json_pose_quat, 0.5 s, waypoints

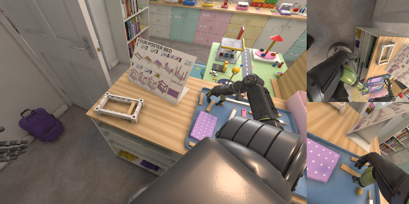R 255 -627 46, -1 0 -100, 97 25 -1, 30, tips 15 25 124, 24 69 126, 6 69 125, -10 40 66, -21 39 59. L 490 201 242, -22 -96 -18, -17 -14 98, 96, tips 15 12 123, 21 -106 124, 4 -106 125, -13 -107 122, -28 -104 102. Base. Head -37 49. Camera 83 -48 619, 52 -39 -76, -61 -80 0
{"right": {"position": [0.255, -0.627, 0.046], "rotation": [0.002, -0.612, -0.791, 0.002], "gripper": 0.030, "thumb": [0.015, 0.025, 0.124], "index": [0.024, 0.069, 0.126], "middle": [0.006, 0.069, 0.125], "ring": [-0.010, 0.040, 0.066], "little": [-0.021, 0.039, 0.059]}, "left": {"position": [0.490, 0.201, 0.242], "rotation": [0.641, 0.754, -0.138, -0.030], "gripper": 0.096, "thumb": [0.015, 0.012, 0.123], "index": [0.021, -0.106, 0.124], "middle": [0.004, -0.106, 0.125], "ring": [-0.013, -0.107, 0.122], "little": [-0.028, -0.104, 0.102]}, "base": [0.000, 0.000, 0.000], "head": [-0.651, 0.863]}

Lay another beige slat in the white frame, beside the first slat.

{"right": {"position": [0.258, -0.628, 0.016], "thumb": [0.015, 0.024, 0.124]}, "left": {"position": [0.490, 0.202, 0.242]}}
